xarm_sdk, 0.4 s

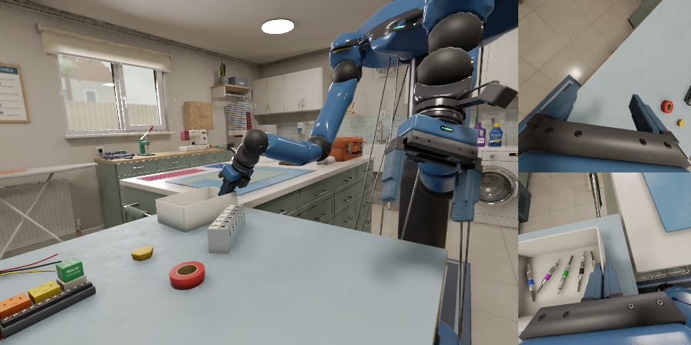R 641 -89 51, 35 -54 -77, -84 -54 0, 7. L 442 459 143, 42 27 -87, 87 -39 30, 94. Camera 775 722 256, -30 -94 -17, -95 31 -4
right.set_servo_cartesian([640.9, -89.5, 51.5, -179.8, -40.0, -57.3])
right.set_gripper_position(61)
left.set_servo_cartesian([442.5, 458.9, 142.6, 161.0, -23.4, 73.6])
left.set_gripper_position(850)

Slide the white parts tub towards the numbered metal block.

right.set_servo_cartesian([616.9, -102.0, 49.5, -180.0, -40.0, -57.3])
right.set_gripper_position(0)
left.set_servo_cartesian([442.6, 458.8, 142.6, 161.0, -23.4, 73.6])
